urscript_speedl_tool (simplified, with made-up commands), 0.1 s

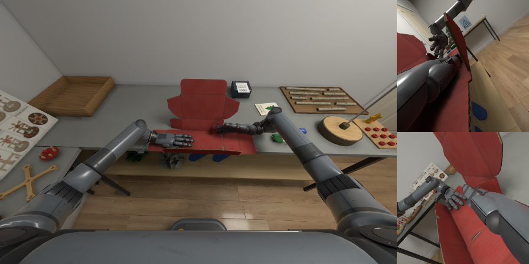R 156 521 363, -65 22 -72, -71 16 69, 28, tips 58 103 74, 33 142 97, 6 152 102, -22 144 97. L -119 640 389, 41 91 2, -91 41 -2, 29, tips 57 -103 74, 33 -143 96, 6 -153 101, -22 -144 97. Base. Head 0 52. Camera 1370, 0 78 62, 100 0 0

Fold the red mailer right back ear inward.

right: speedl(in_tool([0.000, 0.000, 0.000, 0.00, 0.00, 0.00]), a=5)
right: rq_move(174)
right: set_thumb([0.000, 0.000, 0.000])
right: set_index([0.000, 0.000, 0.000])
right: set_middle([0.000, 0.010, -0.021])
right: set_ring([0.000, 0.000, 0.000])
left: speedl(in_tool([0.000, 0.000, 0.000, 0.00, 0.00, 0.00]), a=5)
left: rq_move(218)
left: set_thumb([0.000, 0.000, 0.000])
left: set_index([0.000, 0.000, 0.000])
left: set_middle([0.000, 0.000, -0.010])
left: set_ring([0.000, 0.000, 0.000])
set_base([0.000, 0.000, 0.00])
set_head([0.00, 0.00])
